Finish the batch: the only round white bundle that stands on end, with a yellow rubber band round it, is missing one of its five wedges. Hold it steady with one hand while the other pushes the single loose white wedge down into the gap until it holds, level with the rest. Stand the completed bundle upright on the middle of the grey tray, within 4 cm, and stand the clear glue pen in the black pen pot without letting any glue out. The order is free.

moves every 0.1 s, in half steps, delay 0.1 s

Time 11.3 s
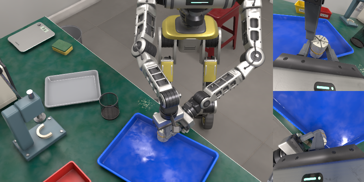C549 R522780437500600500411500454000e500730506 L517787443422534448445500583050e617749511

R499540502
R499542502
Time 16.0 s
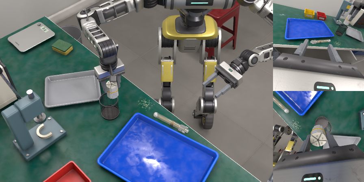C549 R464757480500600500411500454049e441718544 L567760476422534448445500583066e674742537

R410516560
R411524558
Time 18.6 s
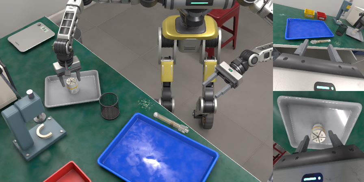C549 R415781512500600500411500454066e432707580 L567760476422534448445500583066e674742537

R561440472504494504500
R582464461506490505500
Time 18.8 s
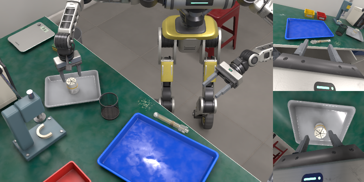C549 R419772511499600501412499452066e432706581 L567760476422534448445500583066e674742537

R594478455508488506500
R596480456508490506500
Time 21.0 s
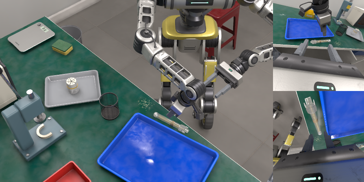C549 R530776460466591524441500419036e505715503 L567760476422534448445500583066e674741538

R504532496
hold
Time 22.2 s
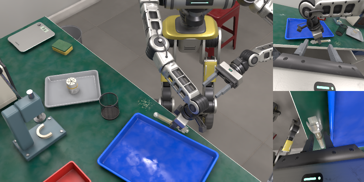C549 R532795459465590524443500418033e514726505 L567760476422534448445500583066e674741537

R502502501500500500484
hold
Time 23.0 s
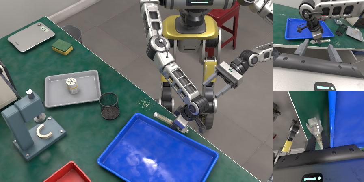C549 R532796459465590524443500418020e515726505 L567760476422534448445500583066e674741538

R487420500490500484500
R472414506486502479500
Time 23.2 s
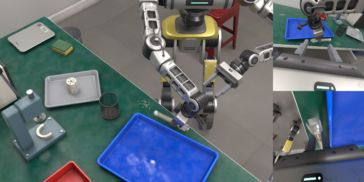C549 R532790459468592522443500418020e508722504 L567760476422534448445500583066e674741538

R454418513483502476500
R438426516480502472500
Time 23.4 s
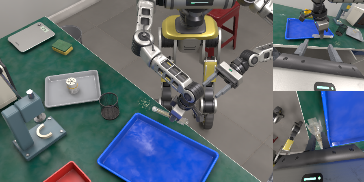C549 R529781460475595516443499418020e496717504 L567760476421534448445500583066e674741538

R433430518481504471500
R433430518481502471500
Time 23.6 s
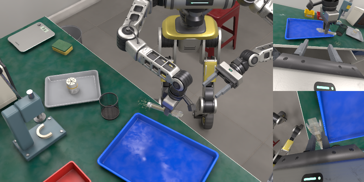C549 R522773461485598509443499418020e480712508 L567760476421534448445500583066e674741538

R433430518481502471500
R433432518481502471500
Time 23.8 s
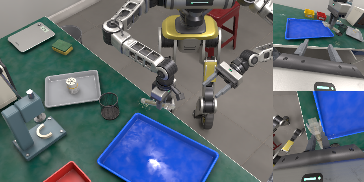C549 R515765463496600502442499419020e467710514 L567760476421534448445500583066e674741538

R434438516479502471500
R437444515479502471500
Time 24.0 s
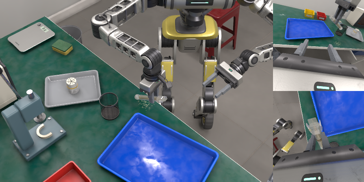C549 R508758466507600494441500419020e456708523 L567760476421534448445500583066e674741538

R438452516479502471500
R441460515480502472500
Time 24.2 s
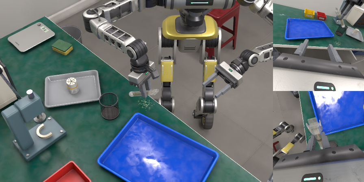C549 R501751467518597485440499420020e447708532 L567760476421534448445500583066e674741538

R442470513480502472500
R445478513479502471500
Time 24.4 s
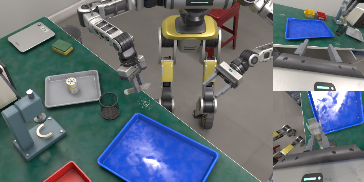C549 R494747469528593478440499420020e441709542 L567760476421534448445500583066e674741538

R446484513477502471500
R446490513479502471500
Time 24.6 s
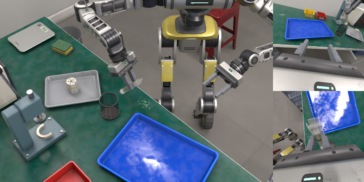C549 R488744470538588470439499421020e437710551 L567760476422534448445500583066e674741538

R449498513479502471500
R450500511479502471500
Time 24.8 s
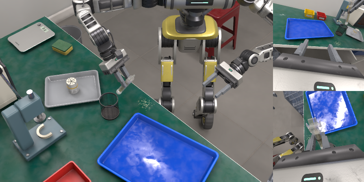C549 R482743472547580463438500421020e434710560 L567760476422534448445500583066e674741538

R449500513479502471500
R449500513478502473500
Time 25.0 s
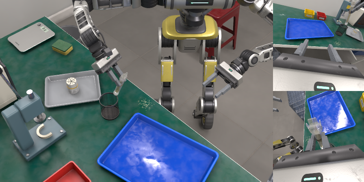C549 R477743473555571456438500422020e433710568 L567760476422534448445500583066e674741538

R451498513478502473500
R452498512479502474500
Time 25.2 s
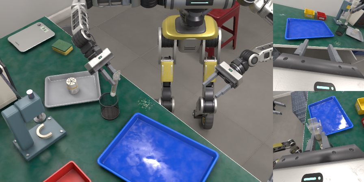C549 R471743475562561450437500422020e432710574 L567760476422534448445500583066e674741538

R462500510483502480500
R472498506487500485500
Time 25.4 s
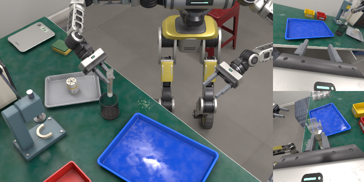C549 R466743476567550445436500423020e432709578 L567760476422534448445500583066e674741538

R487498504493500492500
hold
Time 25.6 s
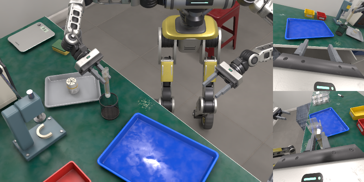C549 R463743477569543443436500423020e432709580 L567760476422534448445500583066e674741538

hold
hold
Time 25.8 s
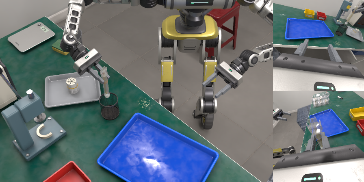C549 R462743477570542442436500423020e432708580 L567760476422534448445500583066e674741538

R500524500
R500552500
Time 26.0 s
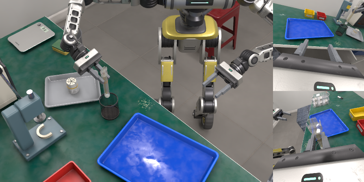C549 R462743477570542442436500423020e432708580 L567760476422534448445500583066e674741538

R500578500
R500592500
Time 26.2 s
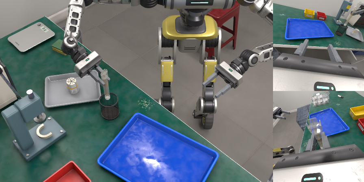C549 R462748477570542442436500423020e432709579 L567760476422534448445500583066e674741538

R500588500
R500574500
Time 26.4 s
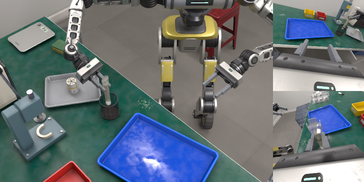C549 R462758477570542442436500423020e432711576 L567760476422534448445500583066e674741538

R499554502
R499536502
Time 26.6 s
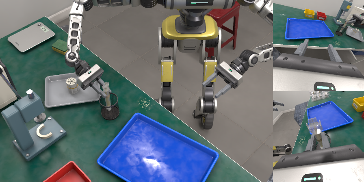C549 R462766477570542442436500423020e432712574 L567760476422534448445500583066e674741538

R500516500
hold
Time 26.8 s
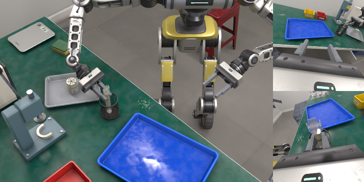C549 R462770477570542442436500423020e432713572 L567760476422534448445500583066e674741538

R500502500
hold
R500502500500500500514
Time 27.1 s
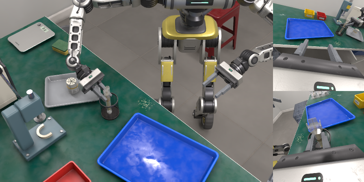C549 R462771477570542442436500423020e432714572 L567760476422534448445500583066e674741538

hold
hold
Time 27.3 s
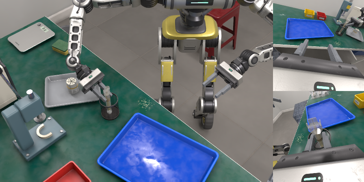C549 R462771477570542442436500423035e432714572 L567760476422534448445500583066e674741538

hold
R497496501
R483488512
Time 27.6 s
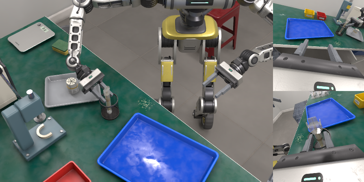C549 R462771477570542442436500423034e432714572 L567760476422534448445500583066e674741538

R467478526
R457464537
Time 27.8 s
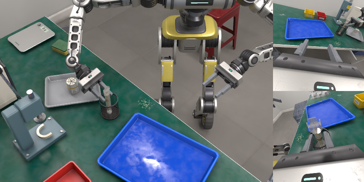C549 R461770478570542442436500423034e432713573 L567760476422534448445500583066e674741538

R450454542
R450448542
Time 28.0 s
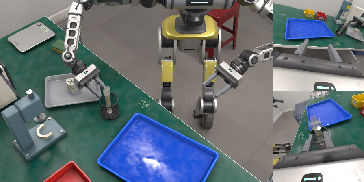C549 R456767482570542442436500423034e432711577 L567760476422534448445500583066e674741538

R454450538
R465460530
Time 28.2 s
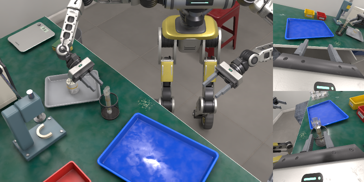C549 R450761487570542442436500423034e432708581 L567760476422534448445500583066e674741538

R476470521e501496521
R487484512e499504511
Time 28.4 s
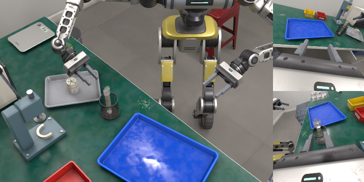C549 R446756490570542442436500423034e433706585 L567760476422534448445500583066e674741538

R496496503
hold
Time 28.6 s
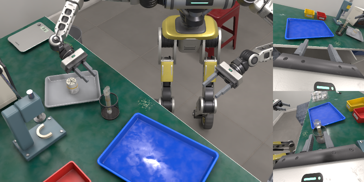C549 R445754492570542442436500423034e433707586 L567760476422534448445500583066e674741538

hold
hold
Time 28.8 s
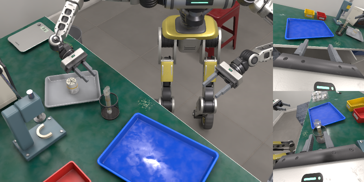C549 R445754492570542442436500423034e433707586 L567760476422534448445500583066e674741538

hold
hold
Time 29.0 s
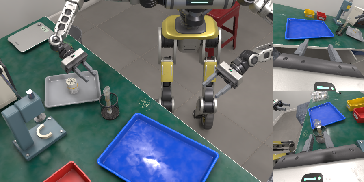C549 R445754492570542442436500423034e433707586 L567760476422534448445500583066e674741538

hold
hold
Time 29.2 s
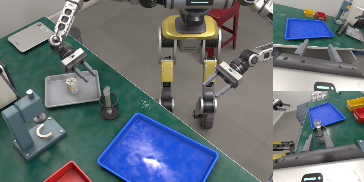C549 R445754492570542442436500423034e433707586 L567760476422534448445500583066e674741538

hold
hold
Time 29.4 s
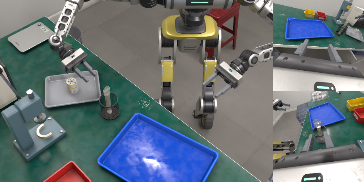C549 R445754492570542442436500423034e433707586 L567760476422534448445500583066e674741538

done
